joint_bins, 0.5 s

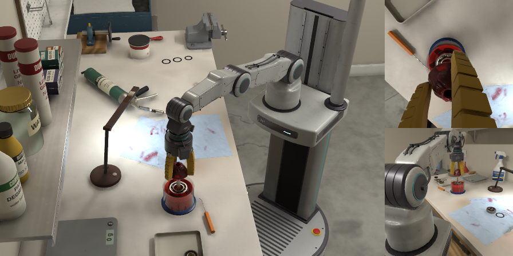R joints 3 68 25 85 -31, 662 -26 144, 4 0 -100, 48 -88 2, 63. Torso joints 577. Camera 1615 813 1326, -61 -50 -62, -64 77 1

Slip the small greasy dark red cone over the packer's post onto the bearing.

127 133 130 124 129 153 128
